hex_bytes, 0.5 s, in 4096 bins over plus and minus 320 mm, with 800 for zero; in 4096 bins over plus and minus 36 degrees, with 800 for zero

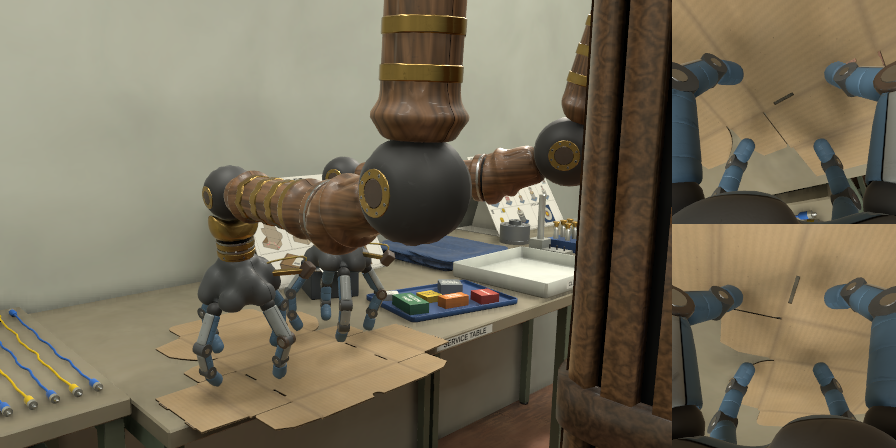R -5 405 1210, -7 100 -5, -97 -8 -21, 120, tips 0 -70 179, 69 0 179, 0 69 179, -69 0 179. L -147 397 1012, 4 98 17, 80 7 -59, 119, tips 0 70 179, 70 0 179, 0 -69 179, -70 0 179. Base. Camera 442, 0 17 99, 100 0 0

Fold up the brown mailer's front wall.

8B18458538BF762B4B62C8008008008008008008008008008008008008349CA7D3A03865466632800800800800800800800800800800800800800800800
